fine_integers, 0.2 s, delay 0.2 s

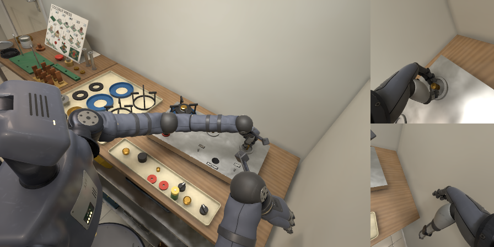R 607 -58 273, 0 0 -100, 100 0 0, 96, tips 15 -12 123, 21 106 124, 4 106 125, -13 107 122, -28 104 102. L 733 356 86, 0 0 -100, -77 -64 0, 20, tips 15 -29 124, 24 -65 126, 6 -65 126, -10 -40 62, -21 -40 57. Base. Camera 323 -285 871, 10 70 -71, 99 -6 9
60734,-5834,27313,22220,22208,-27,9600,1496,-1205,12306,2111,10564,12424,396,10632,12533,-1254,10668,12163,-2815,10436,10223,73307,35550,8641,28398,-13377,91,2035,1502,-2932,12442,2359,-6473,12569,609,-6460,12571,-969,-4015,6166,-2128,-3971,5702,0,0,0

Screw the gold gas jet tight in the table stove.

60750,-5871,27310,22222,22215,-21,9600,1492,-1200,12307,2113,10562,12425,393,10631,12533,-1256,10666,12164,-2816,10434,10224,73439,35427,8686,31182,-3339,35,2041,1522,-2957,12444,2333,-6468,12582,606,-6461,12588,-965,-4090,6621,-2128,-3971,5902,-5,0,3
